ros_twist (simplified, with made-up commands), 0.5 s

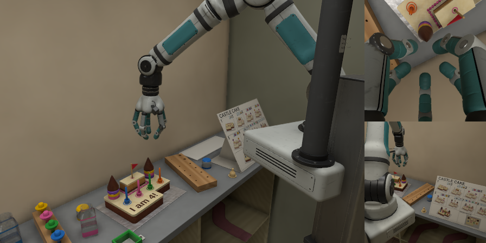R 453 423 1094, 4 5 -100, 88 48 6, 43, tips 0 -30 147, 28 -9 146, 17 24 147, -17 23 147, -28 -9 147. Camera -439 674 1441, 87 -37 -31, -40 -92 -1

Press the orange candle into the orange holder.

twist: {linear: {x: 0.027, y: 0.015, z: 0.049}, angular: {x: 0.00, y: 0.00, z: 0.00}}
gripper: {position: 0.044}
thumb: {thumb_x: 0.000, thumb_y: 0.000, thumb_z: 0.000}
index: {index_x: 0.000, index_y: 0.000, index_z: 0.000}
middle: {middle_x: 0.000, middle_y: 0.000, middle_z: 0.000}
ring: {ring_x: 0.000, ring_y: 0.000, ring_z: 0.000}
little: {little_x: 0.000, little_y: 0.000, little_z: 0.000}
